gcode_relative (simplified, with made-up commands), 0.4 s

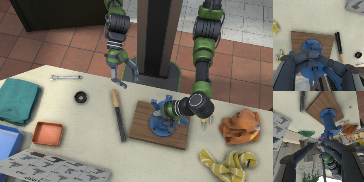R 515 -54 326, 48 53 -71, -74 67 0, 30, tips 0 -24 146, 12 22 146, -12 23 147. L 619 114 224, 0 -17 -98, -2 -98 17, 0, tips 0 8 129, 12 -7 130, -12 -8 130. Camera 1038 64 1277, -45 -8 -89, -18 98 1

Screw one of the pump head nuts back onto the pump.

T1 G91 G1 X0.0 Y0.0 Z0.0 A0.0 B0.0 C0.0 S30.1
T2 G91 G1 X0.4 Y0.5 Z-7.2 A-0.2 B-0.1 C0.0 S0.3
